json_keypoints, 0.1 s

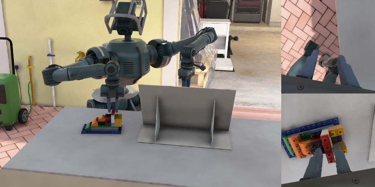R 367 -309 106, 0 -1 -100, 60 80 0, 24. L 388 138 129, -1 0 -100, 41 -91 0, 40. Base. Camera 1723 -1111 737, -77 55 -33, 58 82 1
{"right": {"points": [366.4, -308.0, 226.5, 353.5, -326.2, 106.5, 379.9, -291.1, 106.4]}, "left": {"points": [389.2, 139.0, 248.8, 400.4, 111.3, 128.8, 376.2, 165.7, 128.8]}, "base": [0.0, 0.0, 0.000]}

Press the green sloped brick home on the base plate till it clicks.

{"right": {"points": [362.3, -314.1, 243.5, 348.2, -330.0, 123.3, 378.4, -298.2, 123.6]}, "left": {"points": [389.1, 139.1, 248.8, 400.3, 111.3, 128.8, 376.1, 165.7, 128.8]}, "base": [0.1, 0.0, 0.000]}
